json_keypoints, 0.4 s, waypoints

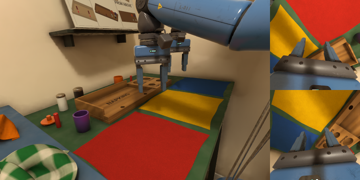R 418 -82 119, 0 0 -100, 75 66 0, 59. L 389 175 112, 0 0 -100, 75 66 0, 59. Base. Camera 170 531 249, 59 -74 -33, -79 -61 -6
{"right": {"points": [417.2, -81.7, 238.7, 388.1, -108.1, 118.7, 447.2, -55.7, 118.8]}, "left": {"points": [388.7, 174.5, 232.2, 418.3, 201.3, 112.4, 359.3, 148.9, 112.1]}, "base": [0.0, 0.0, 0.000]}

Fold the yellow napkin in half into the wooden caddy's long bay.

{"right": {"points": [381.9, -81.0, 209.8, 348.9, -94.9, 89.9, 414.3, -67.1, 89.8]}, "left": {"points": [371.6, 139.0, 208.9, 404.2, 153.1, 88.9, 338.9, 125.2, 88.9]}}
